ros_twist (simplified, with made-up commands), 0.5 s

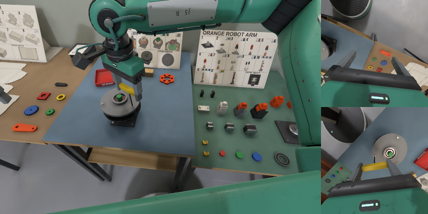R 458 46 186, 0 0 -100, 70 72 0, 71. L 420 401 235, 0 0 -100, 0 100 0, 110. Base. Camera 130 -8 490, 63 -9 -77, -14 -99 0

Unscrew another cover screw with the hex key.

right_twist: {linear: {x: -0.002, y: -0.001, z: -0.002}, angular: {x: -0.03, y: 0.01, z: 1.74}}
right_gripper: {position: 0.061}
left_twist: {linear: {x: 0.000, y: 0.000, z: 0.000}, angular: {x: 0.00, y: 0.00, z: 0.00}}
left_gripper: {position: 0.110}
cmd_vel: {linear: {x: 0.000, y: 0.000}, angular: {z: 0.000}}
